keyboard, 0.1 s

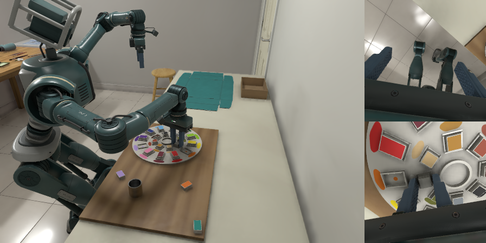R -15 569 855, 0 100 -1, -84 0 55, 26. L -204 356 1249, 0 100 0, 24 0 -97, 110. Base. Camera 607, 0 48 87, 100 -1 0

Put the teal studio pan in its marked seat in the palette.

R> r4 z7
